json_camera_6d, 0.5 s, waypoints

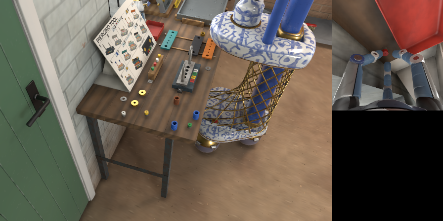R -178 -500 1669, -8 82 57, 24 57 -78, 27, tips 0 -21 147, 18 11 147, -19 11 147. Base. Camera 1745, 5 -66 -75
{"arm": {"position": [-0.178, -0.500, 1.669], "rotation": [0.967, -0.076, 0.243, 0.242, 0.571, -0.785], "gripper": 0.027, "thumb": [0.000, -0.021, 0.147], "index": [0.018, 0.011, 0.147], "middle": [-0.019, 0.011, 0.147]}, "base": [0.000, 0.000, 0.000]}

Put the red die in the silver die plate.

{"arm": {"position": [-0.172, -0.494, 1.674], "rotation": [0.967, -0.075, 0.244, 0.242, 0.572, -0.784], "gripper": 0.027, "thumb": [0.000, -0.022, 0.147], "index": [0.018, 0.011, 0.147], "middle": [-0.019, 0.011, 0.146]}, "base": [0.000, 0.000, 0.000]}
